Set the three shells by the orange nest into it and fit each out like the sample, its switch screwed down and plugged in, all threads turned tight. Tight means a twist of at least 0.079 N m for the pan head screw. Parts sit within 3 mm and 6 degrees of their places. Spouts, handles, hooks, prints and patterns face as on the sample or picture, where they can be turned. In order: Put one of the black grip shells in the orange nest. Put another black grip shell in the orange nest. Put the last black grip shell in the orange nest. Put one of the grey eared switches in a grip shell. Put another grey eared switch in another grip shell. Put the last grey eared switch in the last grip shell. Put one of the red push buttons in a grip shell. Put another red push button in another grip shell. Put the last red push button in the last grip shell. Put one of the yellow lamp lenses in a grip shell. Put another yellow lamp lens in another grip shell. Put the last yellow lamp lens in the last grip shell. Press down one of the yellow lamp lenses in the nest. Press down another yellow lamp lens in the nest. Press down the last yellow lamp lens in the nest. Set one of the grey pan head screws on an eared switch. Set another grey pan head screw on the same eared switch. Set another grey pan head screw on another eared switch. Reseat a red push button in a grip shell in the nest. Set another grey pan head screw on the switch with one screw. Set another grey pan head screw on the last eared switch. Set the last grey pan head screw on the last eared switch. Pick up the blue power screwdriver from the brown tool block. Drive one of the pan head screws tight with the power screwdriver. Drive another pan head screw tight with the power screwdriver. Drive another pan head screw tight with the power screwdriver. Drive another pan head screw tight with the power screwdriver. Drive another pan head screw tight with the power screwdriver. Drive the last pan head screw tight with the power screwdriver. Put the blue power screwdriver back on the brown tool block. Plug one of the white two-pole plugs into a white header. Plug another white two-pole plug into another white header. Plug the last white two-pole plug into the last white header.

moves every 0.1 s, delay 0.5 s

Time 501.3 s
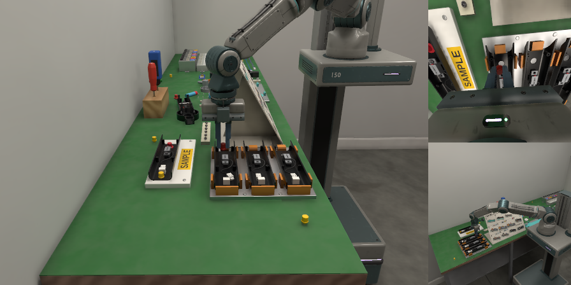C524 R505599467500600500600500498012e571500509

R501509500
R500508500
hold
hold
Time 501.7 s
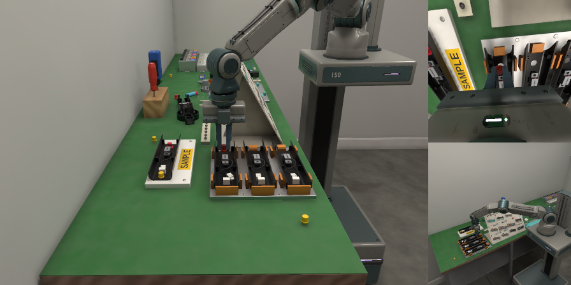C524 R506601468500600500600500498012e571500509

hold
hold
R500501500500501500510
R500501500500501500505
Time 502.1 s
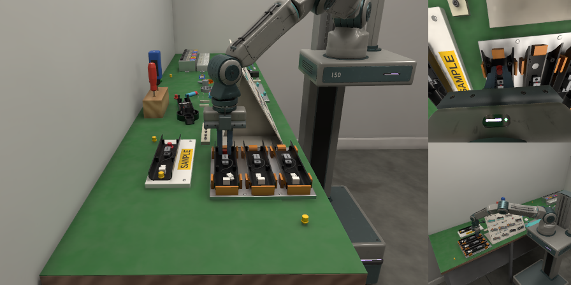C524 R506605468500600500600500498012e570502509

hold
hold
hold
hold
R500499500
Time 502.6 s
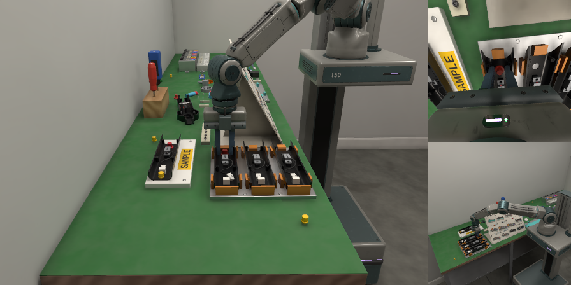C524 R506605468500600500600500497022e570502508

R500497500
R500492500
R500486500
R494482500
R485481501500499500500
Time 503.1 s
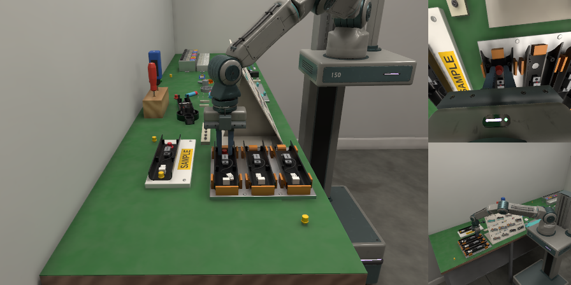C524 R506605468500600500600500497017e570502508

R473485505500499500505
R462492511500499500500
R464498522500499500500
R474500535500498500500
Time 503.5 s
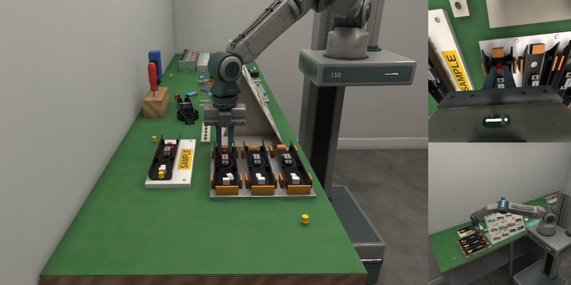C524 R506602468500600500600500497017e571500509

R487499546
R496499554500499500500
R500499557500499500500
R501500558500498500500
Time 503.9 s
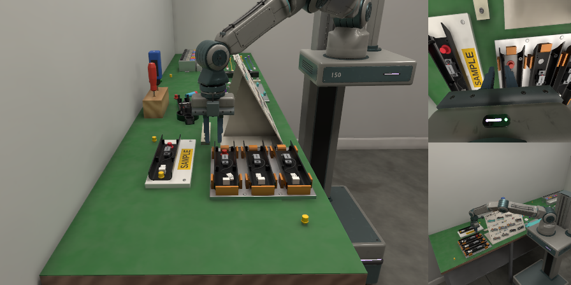C524 R496596470500600500600500499022e565503513

R501500558
R500500558501499500500
R500499558501498500500
R500499559
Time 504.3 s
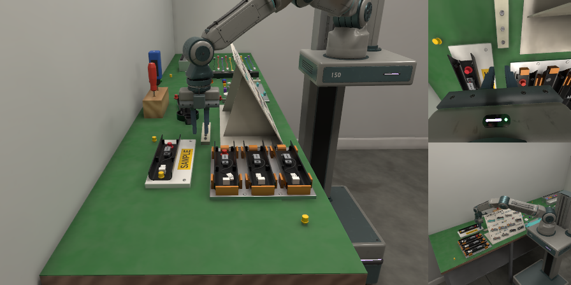C524 R489596489500600500600500501022e560496519

R500500559500499500500
R500500559500499500500
R500500558
R500500558500498500500
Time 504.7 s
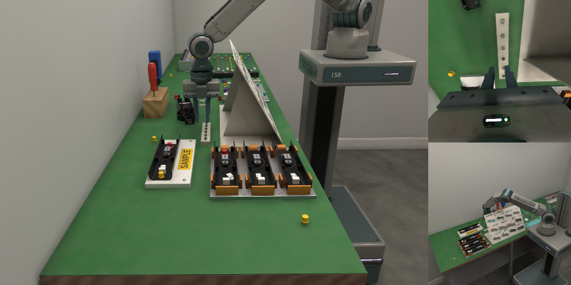C524 R490596513500600500600500503022e558484527

R500500558
R500500559e487491535
R501499559501499500500e488492536
R500500559501498500500
